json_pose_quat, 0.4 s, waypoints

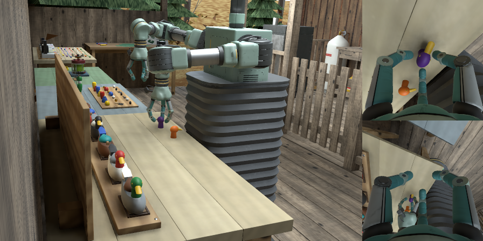R 340 -362 183, 0 0 -100, -99 13 0, 47, tips 0 -31 147, 27 16 147, -27 16 147. L 315 -104 43, 0 1 -100, -49 -87 -1, 47, tips 0 32 146, 27 -15 146, -27 -16 147. Base. Camera 830 1421 507, -36 -89 -28, -93 36 4
{"right": {"position": [0.340, -0.362, 0.183], "rotation": [0.001, -0.660, 0.752, 0.001], "gripper": 0.047, "thumb": [0.000, -0.031, 0.147], "index": [0.027, 0.016, 0.147], "middle": [-0.027, 0.016, 0.147]}, "left": {"position": [0.315, -0.104, 0.043], "rotation": [0.004, -0.968, 0.252, 0.000], "gripper": 0.047, "thumb": [0.000, 0.032, 0.146], "index": [0.027, -0.015, 0.146], "middle": [-0.027, -0.016, 0.147]}, "base": [0.000, 0.000, 0.000]}

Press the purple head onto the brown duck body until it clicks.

{"right": {"thumb": [0.000, -0.032, 0.147]}, "left": {"position": [0.315, -0.104, 0.024], "thumb": [0.000, 0.031, 0.146], "middle": [-0.026, -0.015, 0.147]}}
